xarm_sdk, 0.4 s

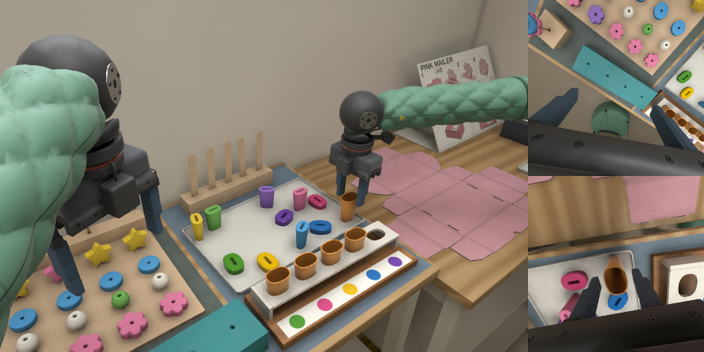R 748 -411 73, 0 0 -100, -95 32 0, 48. L 858 124 273, 0 0 -100, 0 -100 0, 110. Camera 519 324 601, 45 -71 -54, -85 -53 -1
right.set_servo_cartesian([748.4, -411.2, 73.4, 179.7, -0.1, -108.5])
right.set_gripper_position(371)
left.set_servo_cartesian([858.5, 124.1, 273.0, -179.8, 0.1, 0.1])
left.set_gripper_position(850)

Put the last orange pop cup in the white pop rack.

right.set_servo_cartesian([748.5, -411.1, 72.3, 179.8, 0.0, -108.5])
right.set_gripper_position(217)
left.set_servo_cartesian([858.2, 124.2, 273.2, -179.9, 0.1, 0.1])
